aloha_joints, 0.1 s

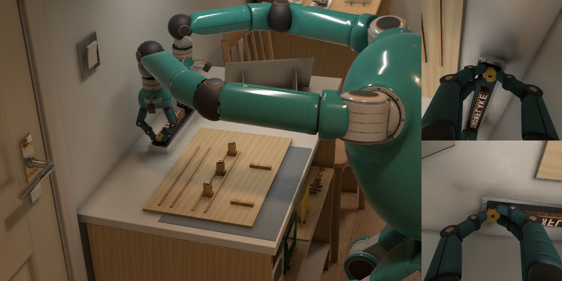R joints 114 45 -74 60 91 -92 -59, 650 -146 47, 0 -1 -100, -16 99 -1, 15, tips 0 -17 145, 12 15 146, -12 16 146. L joints 117 33 -73 51 -90 92 58, 650 63 46, -1 0 -100, 97 24 -1, 15, tips 0 15 144, 12 -16 145, -12 -16 145. Torso joints 361. Base. Camera -64 1550 943, 31 -82 -49, -94 -33 -4
[2.040, 0.576, -1.275, 0.892, -1.562, 1.612, 1.007, 0.12, 0.000, 0.015, 0.144, 0.012, -0.016, 0.145, -0.012, -0.016, 0.145, 1.998, 0.779, -1.290, 1.046, 1.596, -1.610, -1.028, 0.12, 0.000, -0.017, 0.145, 0.012, 0.015, 0.146, -0.012, 0.016, 0.146, 0.361, 0.000, 0.000, 0.000]

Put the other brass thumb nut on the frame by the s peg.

[2.041, 0.577, -1.275, 0.897, -1.567, 1.607, 0.524, 0.00, 0.000, 0.002, 0.138, 0.012, -0.005, 0.141, -0.012, -0.005, 0.141, 1.997, 0.781, -1.286, 1.052, 1.596, -1.614, -0.536, 0.00, 0.000, -0.004, 0.140, 0.012, 0.007, 0.143, -0.012, 0.008, 0.143, 0.360, 0.000, 0.000, -0.001]
